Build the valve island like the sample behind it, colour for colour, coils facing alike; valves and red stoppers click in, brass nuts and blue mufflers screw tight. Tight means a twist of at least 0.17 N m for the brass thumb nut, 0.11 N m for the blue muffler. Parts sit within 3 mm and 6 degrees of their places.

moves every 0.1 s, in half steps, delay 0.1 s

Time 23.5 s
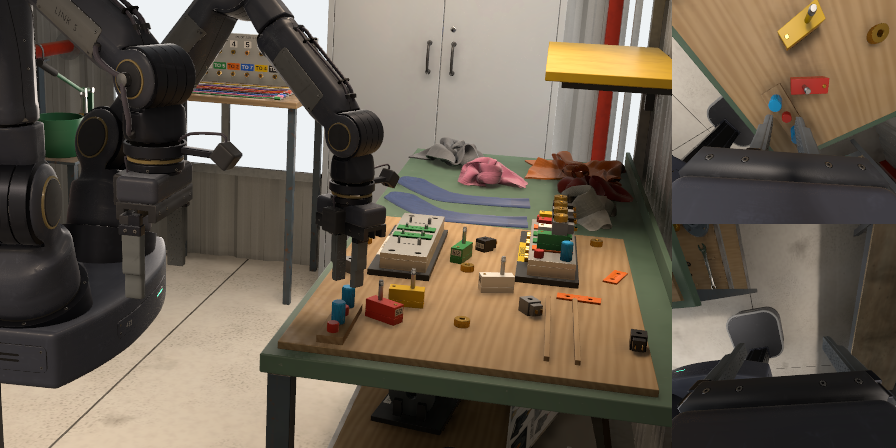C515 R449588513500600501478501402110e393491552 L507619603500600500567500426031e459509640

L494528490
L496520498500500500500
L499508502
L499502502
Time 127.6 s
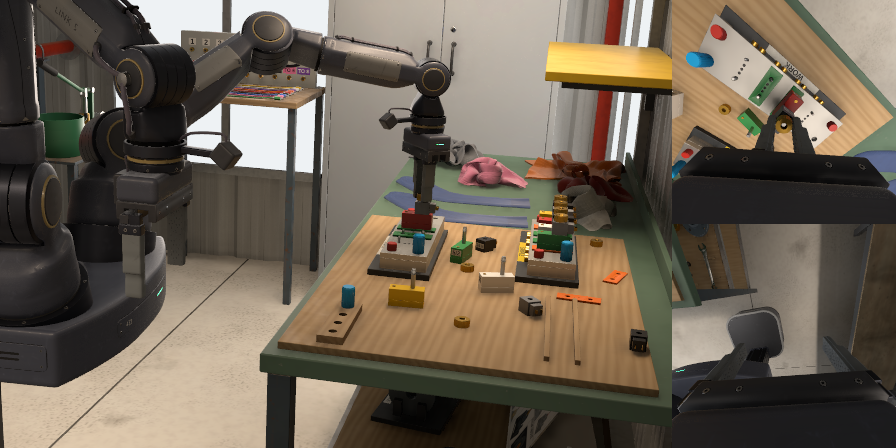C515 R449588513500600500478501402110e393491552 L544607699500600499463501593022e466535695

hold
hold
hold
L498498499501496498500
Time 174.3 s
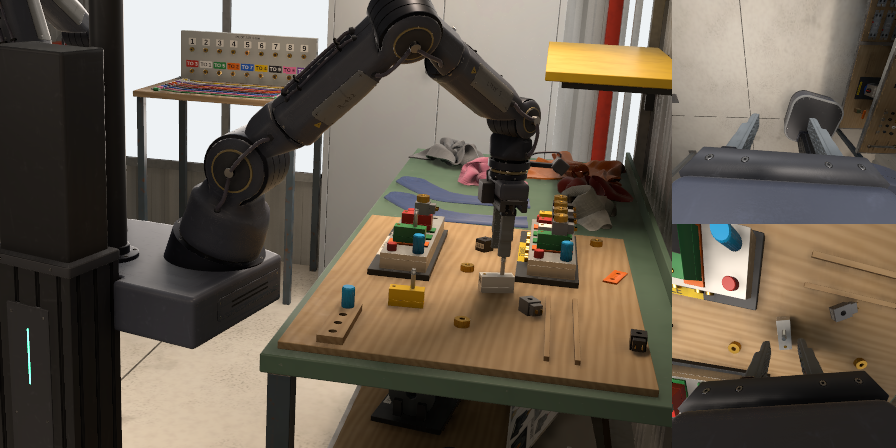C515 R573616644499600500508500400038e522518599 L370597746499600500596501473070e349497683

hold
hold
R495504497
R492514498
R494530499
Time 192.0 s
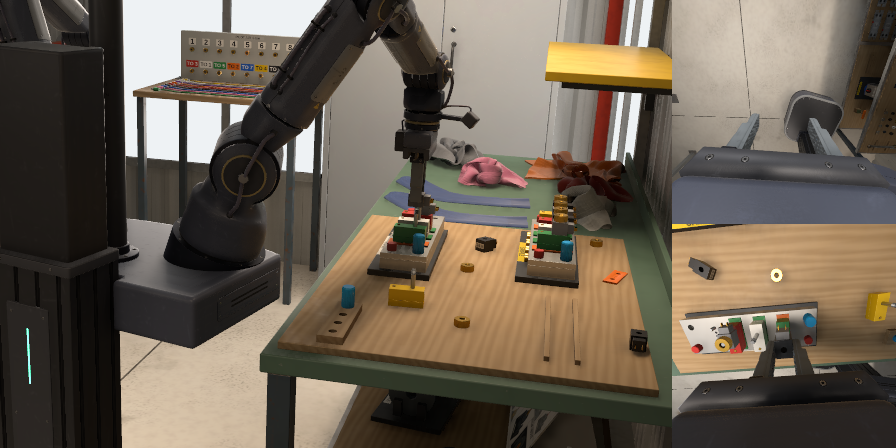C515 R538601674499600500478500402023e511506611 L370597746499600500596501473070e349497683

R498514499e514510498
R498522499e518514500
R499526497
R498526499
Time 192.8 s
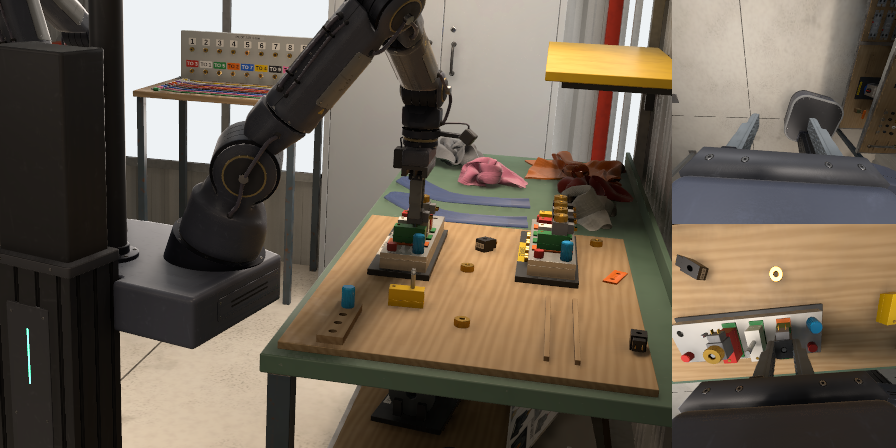C515 R538610675500600501477501403023e517509611 L370597746499600500596501473070e349497683

R498502499
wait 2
R498498499500500500510
R498498499500500500509
hold
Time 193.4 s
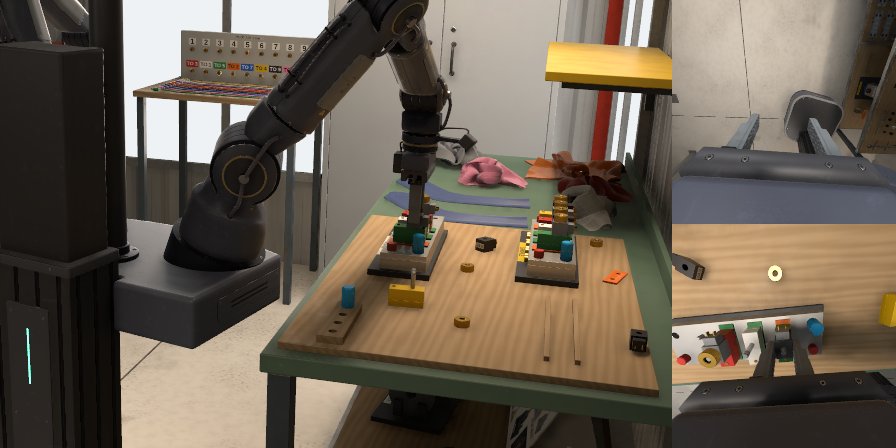C515 R538611674500600500477500403023e517510612 L370597746499600500596501473070e349497683

hold
hold
hold
R499500497
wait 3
R498488499
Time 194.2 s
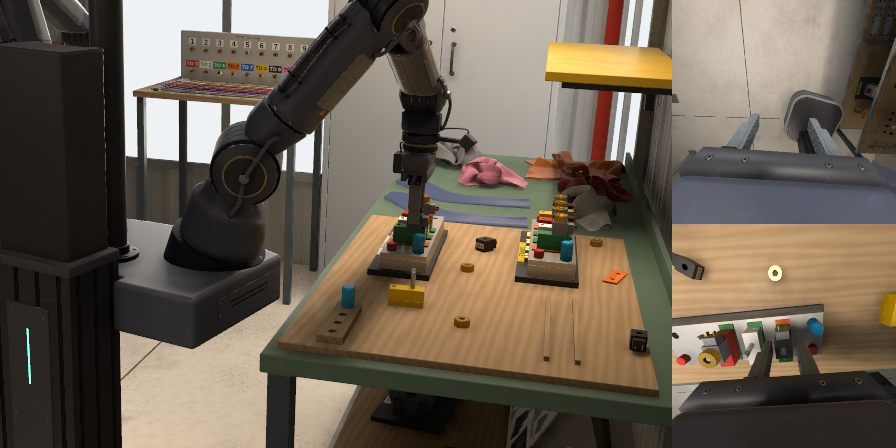C515 R538611674500600500477500403032e517510612 L370597746499600500596501473070e349497683

R499474497
R504456493
R510444485500502500506
R523452472
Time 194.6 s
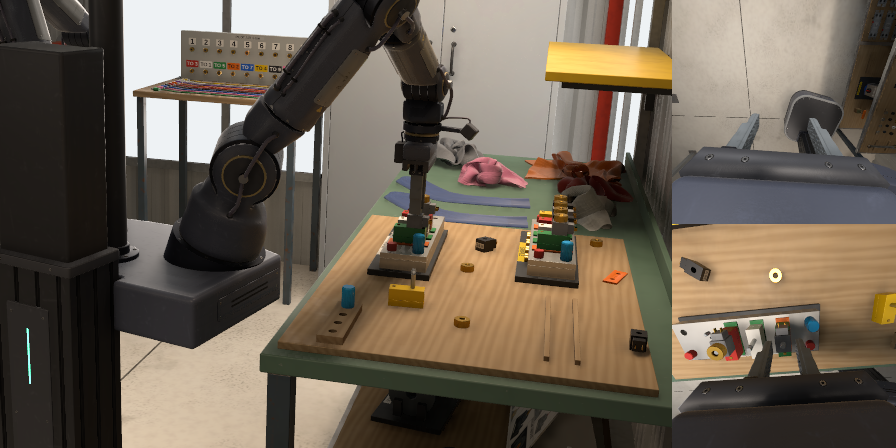C515 R539605674500600500477500403032e514508611 L370597746499600500596501473070e349497682

R538470456500506500500
R555494436500508500500e488496480
R570510419500512500500
R581520407500518500500
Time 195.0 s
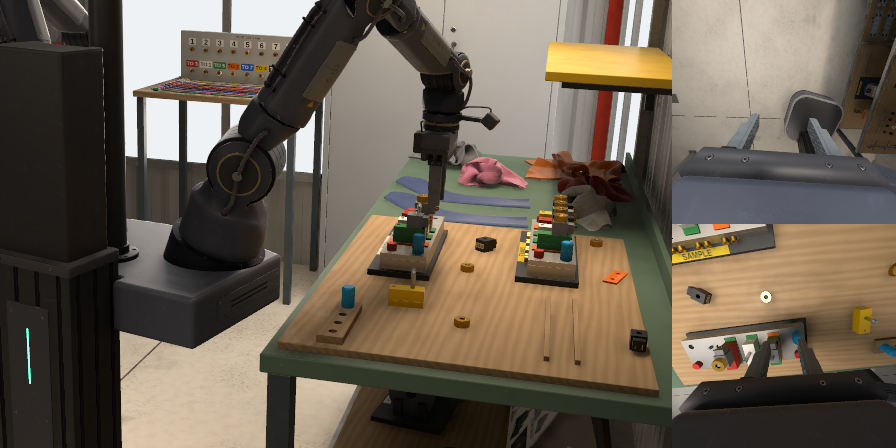C515 R548600664500600501473500404038e508504608 L370597746499600500596501473070e349497683

R587524399498524499500
R589524395498530499500
R589524395500534500500e529528474
R589524395500542500500e535534471
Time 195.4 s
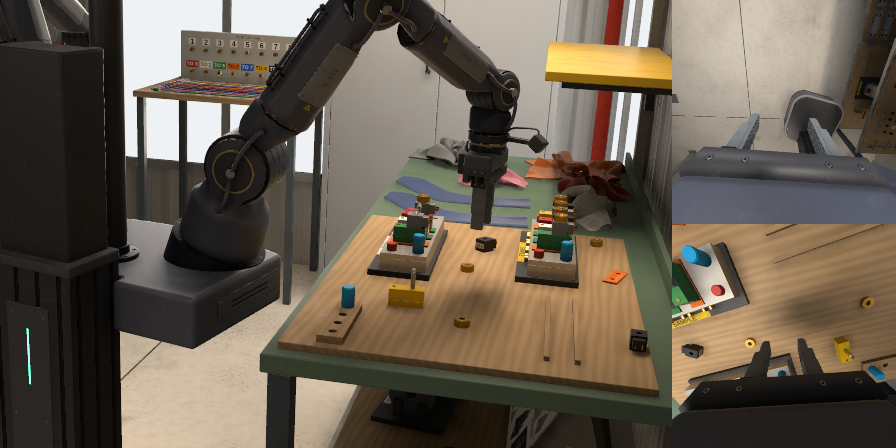C515 R564605646500600500459500409038e511507604 L370597746499600500596501473070e349497683

R589522395500548500500e539538472
R587522399498554499500e541542476
R589524395498562499500e546550476
R589524395498570499500e547556479
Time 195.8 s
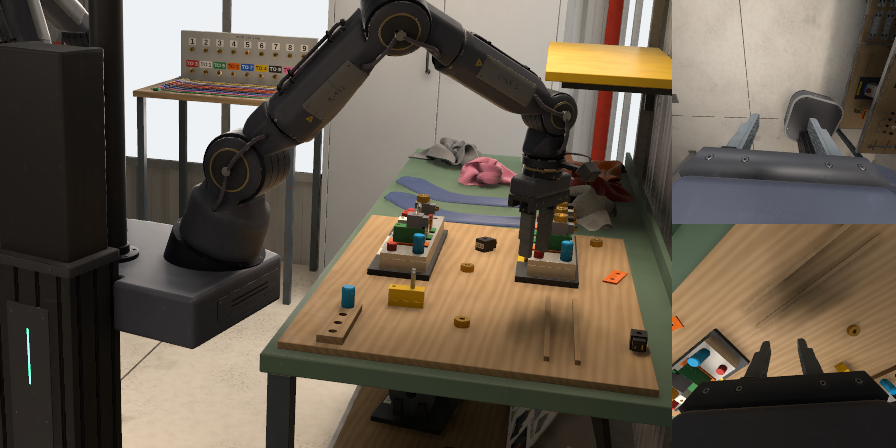C515 R585610622499600500427499432038e519515598 L370597746499600500596501473070e349497683

R586522400501572498500e549562482
R585520404501576498500e551568488
R584520406498580499500e554578491
R572518420498574499500
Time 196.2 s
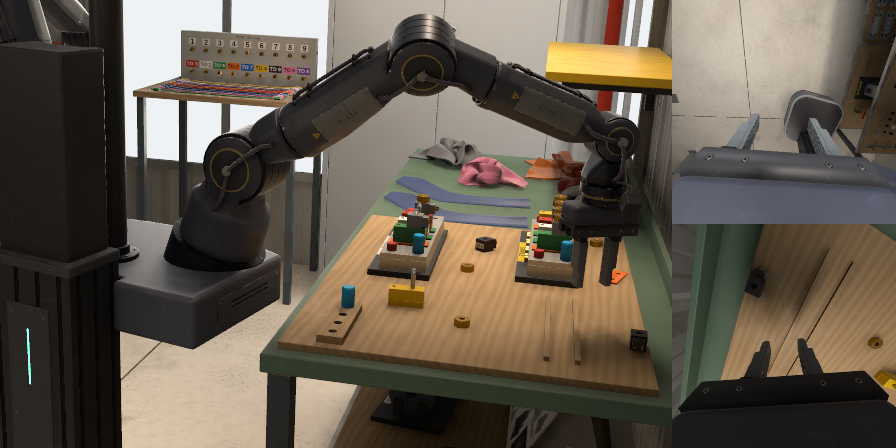C515 R604615601499600501402499479038e529528594 L370597746499600500596501473070e349497683

R560518430498564499500
R546518449499548497500
R532522463499534497500
R517526480500520500500
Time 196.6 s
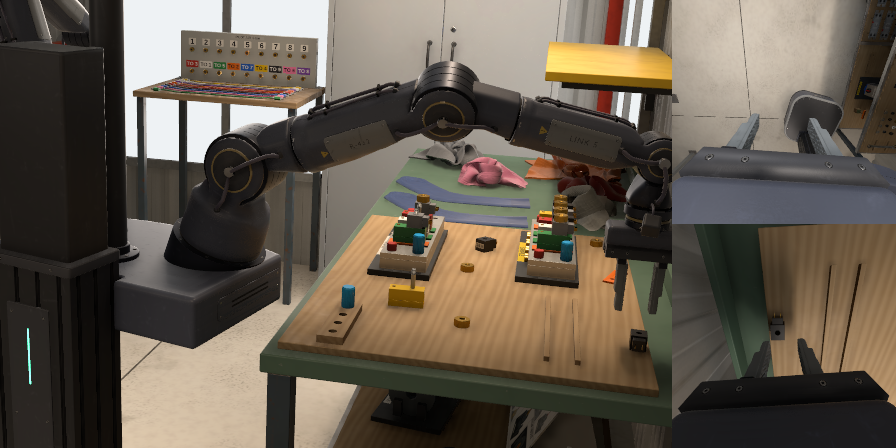C515 R616620588499600500402499521038e539544594 L370597746499600500596501473070e349497683

R506528492500508500500
R501522498
R498508499
hold
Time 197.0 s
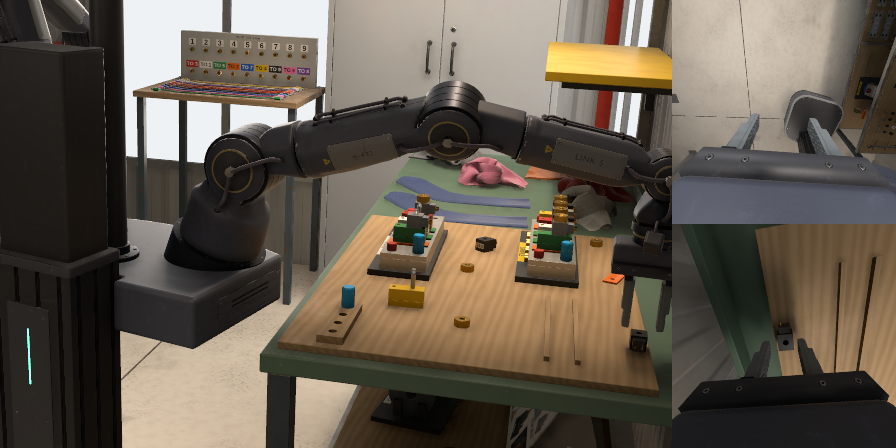C515 R617625586499600500404499527038e541551594 L370597746499600500596501473070e349497683

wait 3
R496498500
R495498502
R497496501500502500500
hold
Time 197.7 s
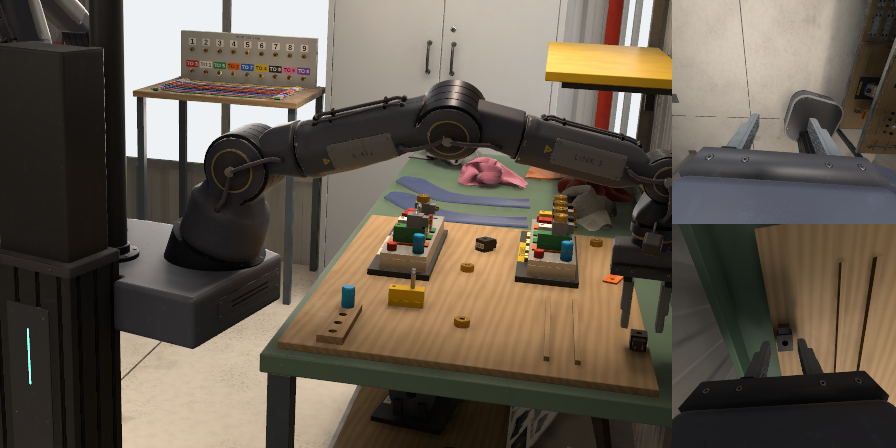C515 R617625586499600500404499526038e541551594 L370597746499600500596501473070e349497683

hold
hold
R494506499
R495512497500498500500
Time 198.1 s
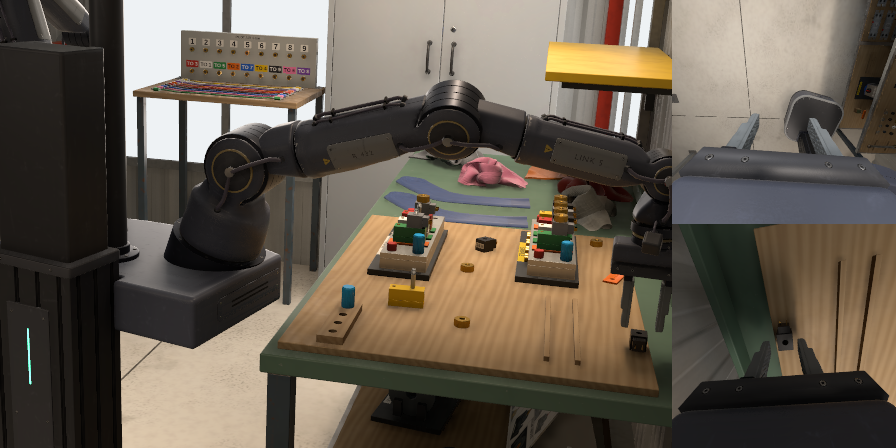C515 R617625586499600500404499527038e541551594 L370597746499600500596501473070e349497683

R496516498
R498518499
R497514501
R496510498
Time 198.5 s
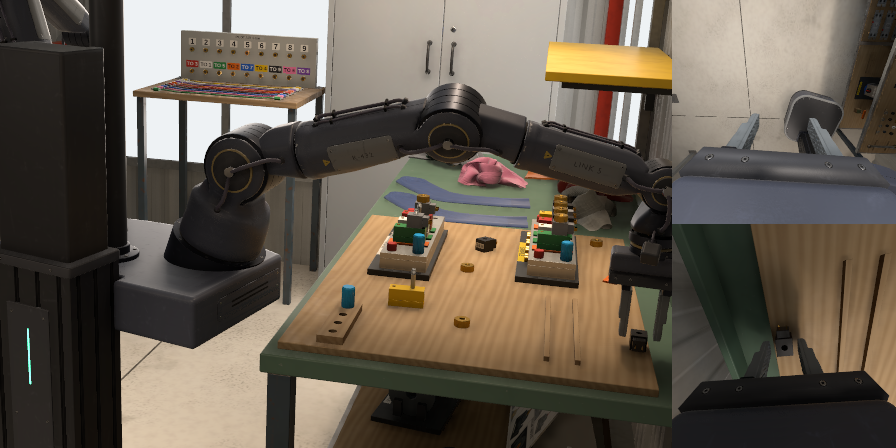C515 R617629586499600500404499526038e542552594 L370597746499600500596501473070e349497683

hold
R498500499
R499498502501500498481
R497498501
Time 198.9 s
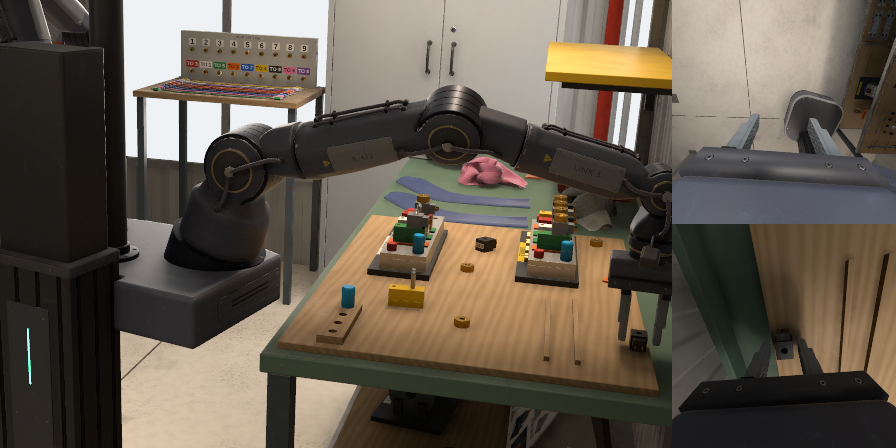C515 R617630586499600500404499527038e542553594 L370597746499600500596501473070e349497683

hold
R498496499
hold
hold
hold
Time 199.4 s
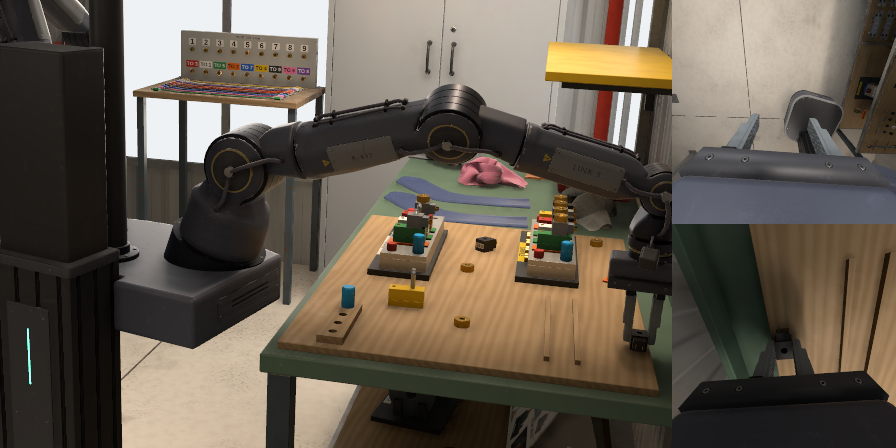C515 R617630586500600501404499527023e541552594 L370597746499600500596501473070e349497683

hold
R497486501
R494474504500498500500
R486464515500492500500
R474462529500486500500
R458464553500476500500e469430500
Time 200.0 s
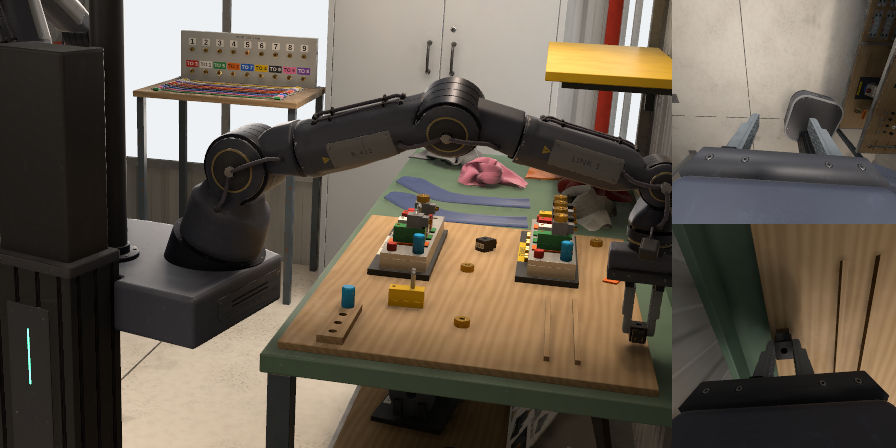C515 R616627586500600501403499525023e540548594 L370597746499600500596501473070e349497683

R443470572500468500500e462424503
R429470592500458500500e456416511
R421466603500452500500e453418517
R416466608502450501500
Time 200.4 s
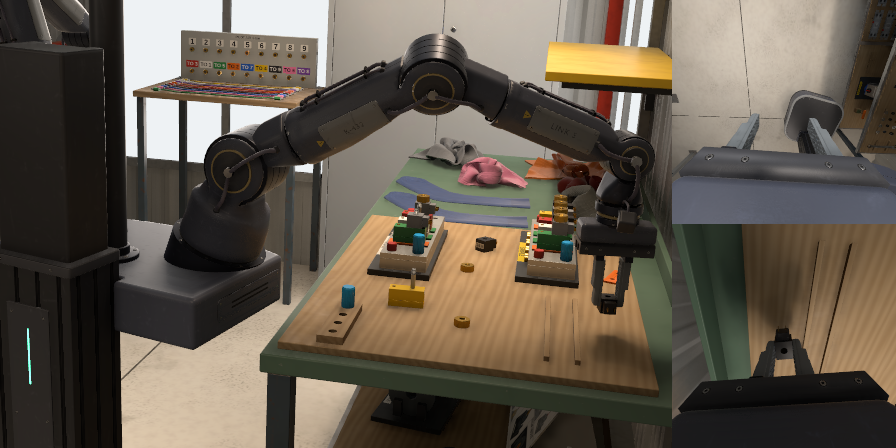C515 R607621599500600500400500507023e533532595 L370597746499600500596501473070e349497683

R415466610502450501500
R416466608501450503500
R416466608499450502500
R415466610500450500500e464460522
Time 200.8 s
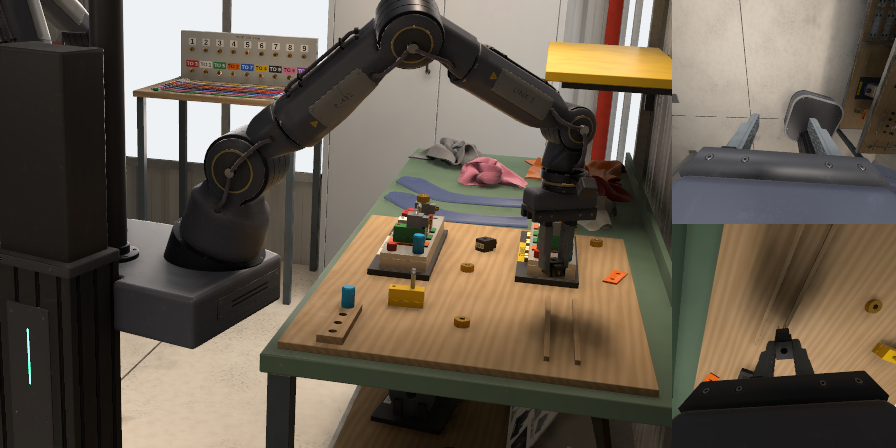C515 R588613624500600500406500467023e523518600 L370597746499600500596501473070e349497683

R416466608502450501500
R416464608502448501500
R415464610502450501500
R416466608500450500500
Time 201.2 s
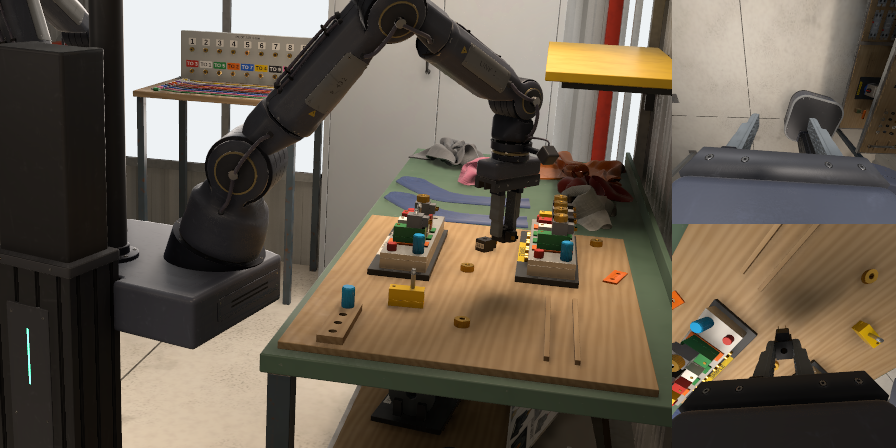C515 R571607647500600500424500435023e516510605 L370597746499600500596501473070e349497683

R417466606500450500500e496494521
R420466605502452501500e505500521
R423470598502454501500e514504525
R433472587500460500500e518506527
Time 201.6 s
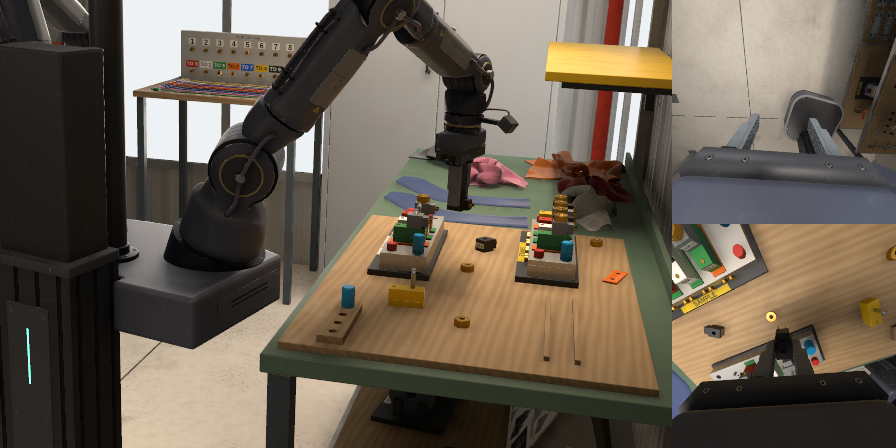C515 R556600666500600500448500414023e514508610 L370597746499600500596501473070e349497682

R446480567500468500500e517510524
R461496550502476501500
R476514530502486501500
R486524515500492500500
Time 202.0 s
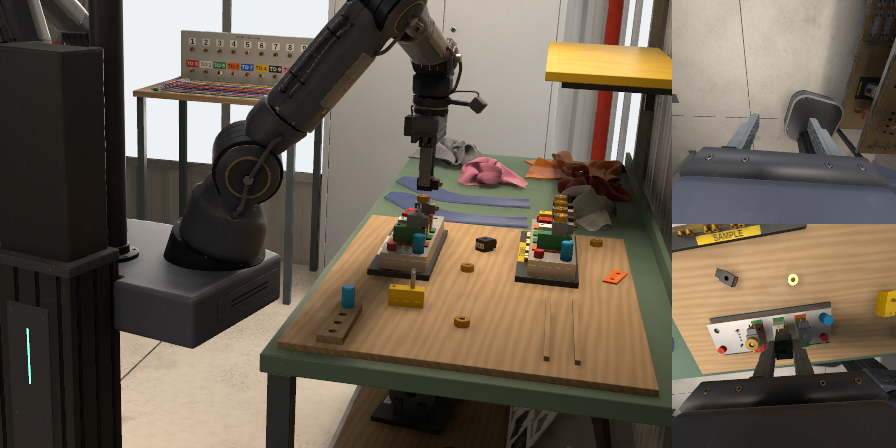C515 R542596684500600500475500403023e518510615 L370597746499600500596501473070e349497683

R493524505
R498514499
hold
hold
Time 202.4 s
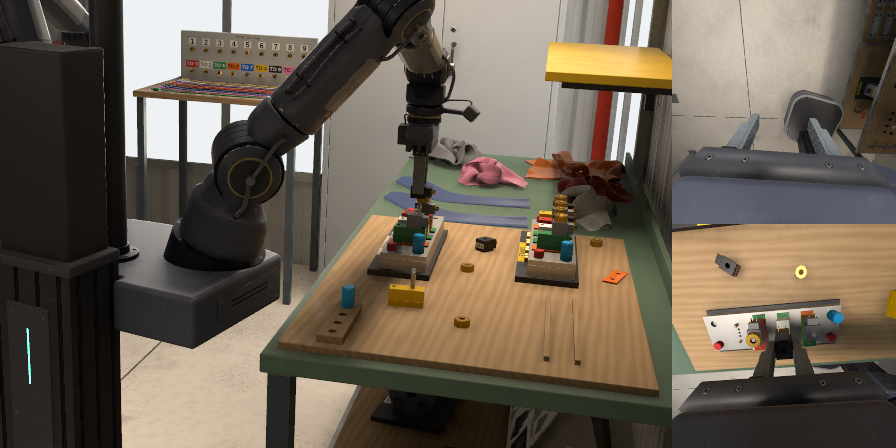C515 R541601687500600500479500402023e520512617 L370597746499600500596501473070e349497682

hold
hold
hold
R502500496
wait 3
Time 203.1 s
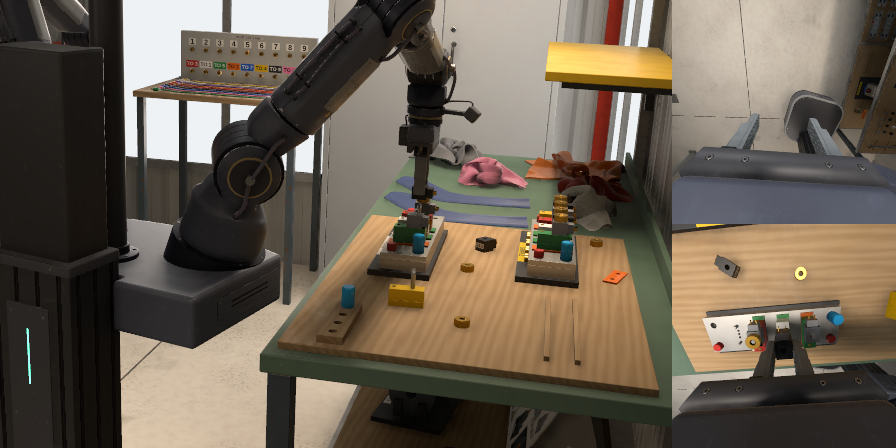C515 R541601686500600500478500402023e521512617 L370597746499600500596501473070e349497682

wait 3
R498502499
R498506499501502498500
R498514499
R498522499
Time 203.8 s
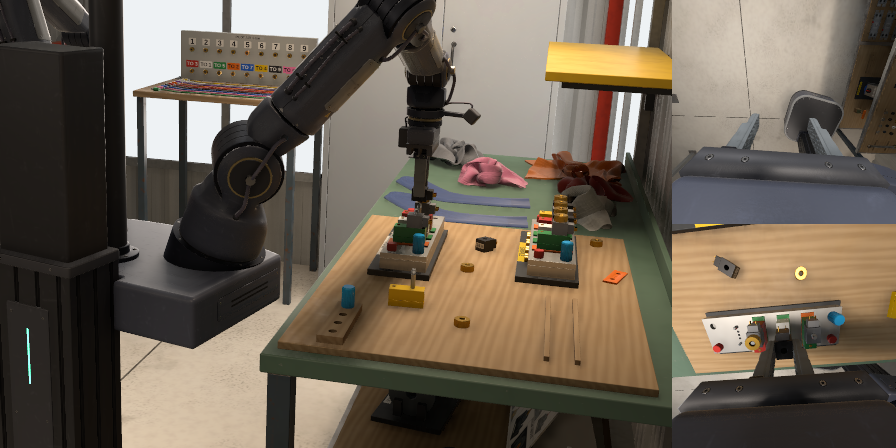C515 R541602686501600500478500403023e521512617 L370597746499600500596501473070e349497682

R498526499
R498528499
R498526499
R498524499
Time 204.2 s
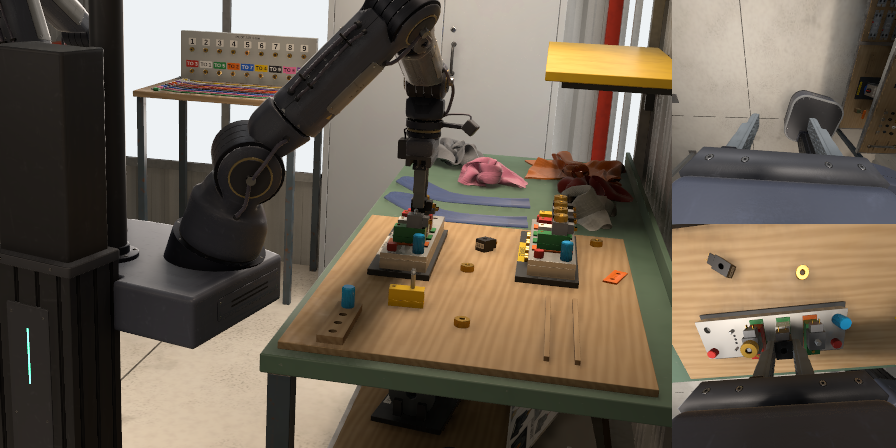C515 R541608687501600500478500403023e523514618 L370597746499600500596501473070e349497682

R496518498
R496510498
hold
R498500499
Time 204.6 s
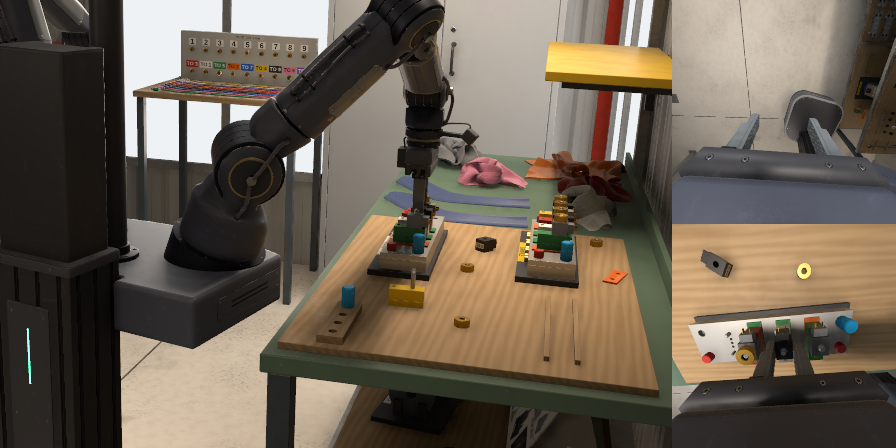C515 R541611687501600500478501403023e524515619 L370597746499600500596501473070e349497682

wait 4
R496498498500500500510
R496498498500500500509
hold
hold
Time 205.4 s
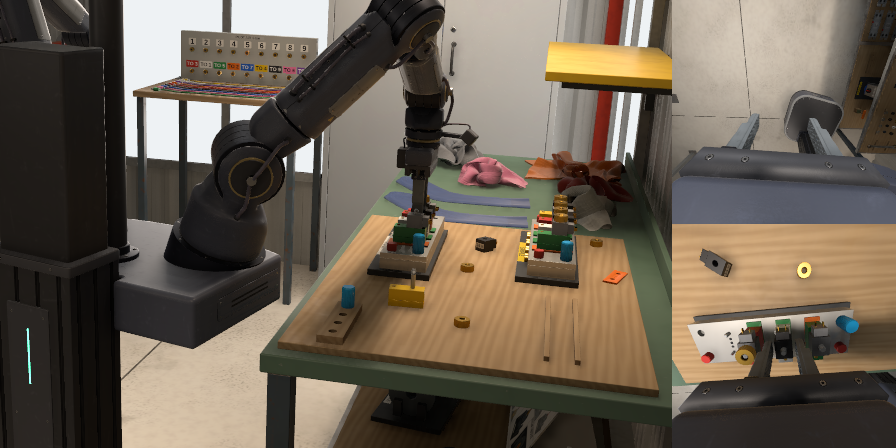C515 R541611687501600500478500403032e524515619 L370597746499600500596501473070e349497682

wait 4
R499488497
R499474497
R502448492500498500500e481484484
R502432483500494500506
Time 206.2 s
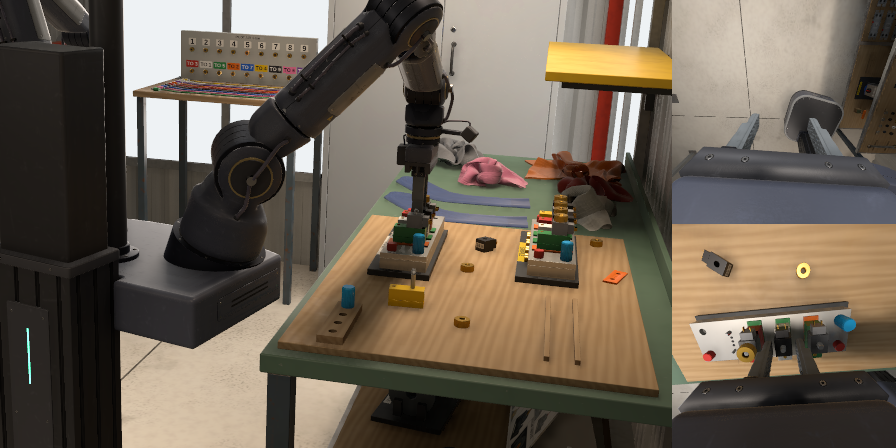C515 R541609686501600500478500403032e523514619 L370597746499600500596501473070e349497682

R503436468500490500500
R504452453500484500500
R508478432500476500500
R511502412500470500500
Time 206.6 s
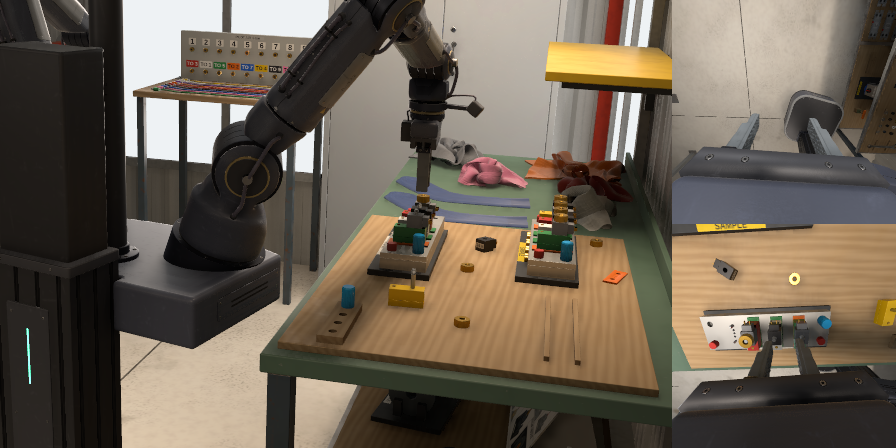C515 R542597681501600500485500401033e515508613 L370597746499600500596501473070e349497682

R513520390500466500500
R515526373500462500500
R516528367499464502500
R517530361497466501500
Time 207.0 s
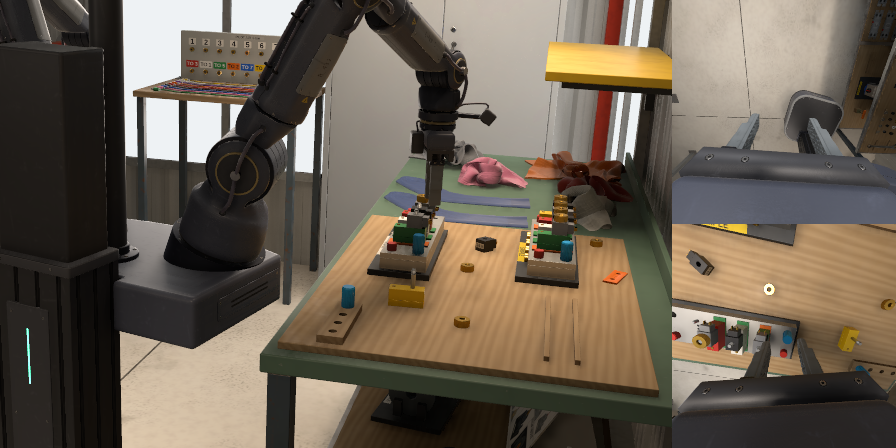C515 R544599663500600501505501400038e501501607 L370597746499600500596501473070e349497683

R518530363498472499500
R518530363500476500500
R516530362500482500500
R516530367498486499500
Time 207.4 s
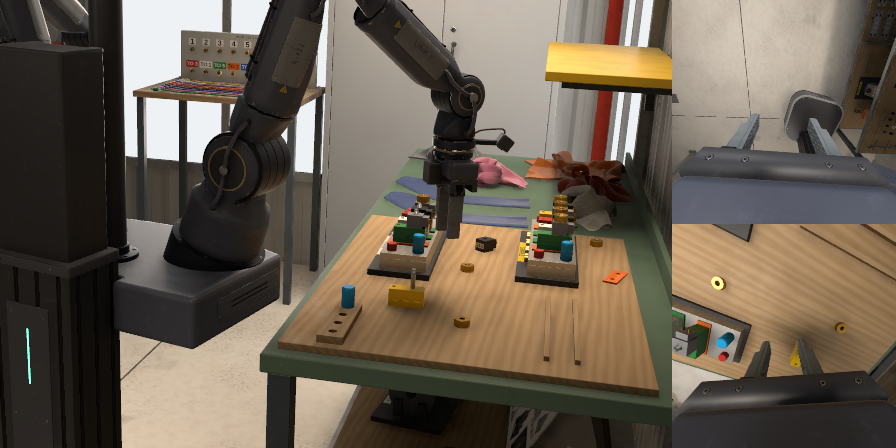C515 R549606631500600501528501404038e493497608 L370597746499600500596501473070e349497683

R513534381498488499500
R511538407
R508554432499496502500e538526456
R504564462e542532452
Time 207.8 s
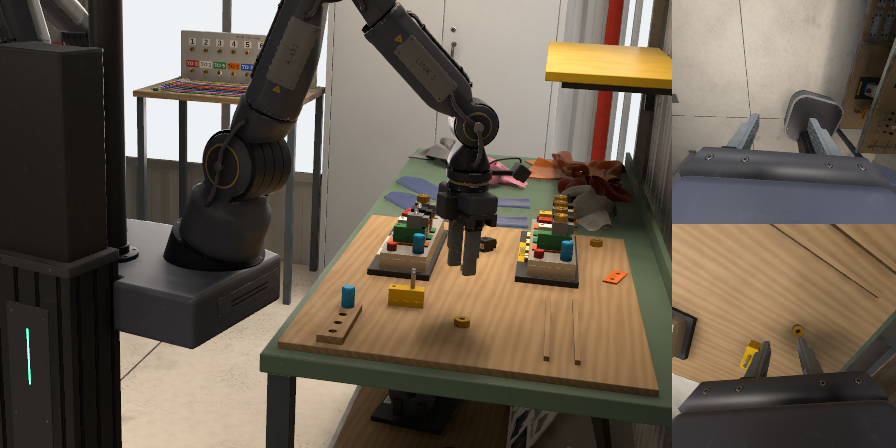C515 R552614606500600501536501407038e497499605 L370597746499600500596501473070e349497683

R503560481
R500544496
R499524502
R499512502
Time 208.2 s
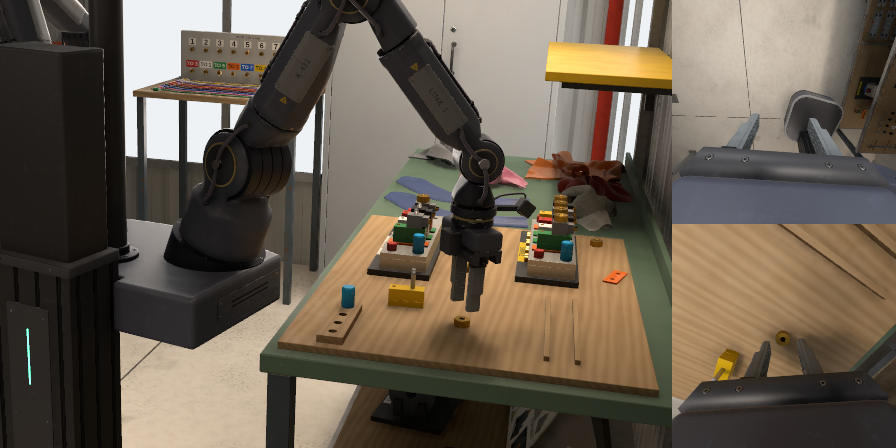C515 R553625601499600500536501407038e505505597 L370597746499600500596501473070e349497683

hold
hold
R498498499
hold
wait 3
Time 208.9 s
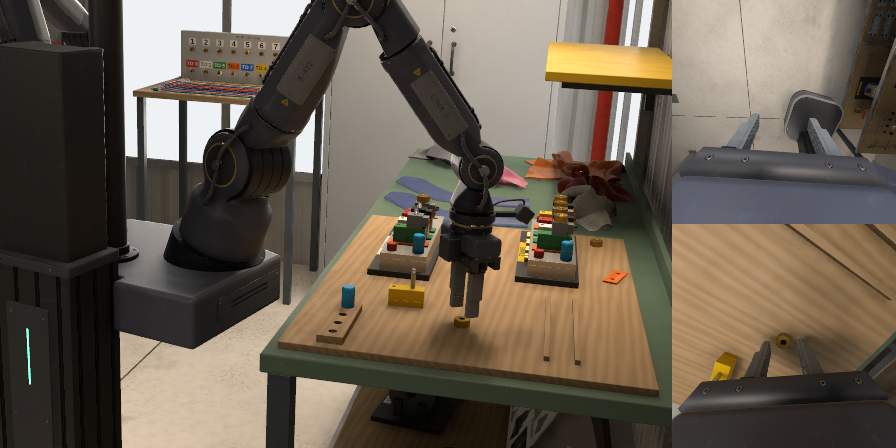C515 R552627601499600500536501407038e506506596 L370597746499600500596501473070e349497683

R497498501
hold
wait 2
R498506499
R497514501
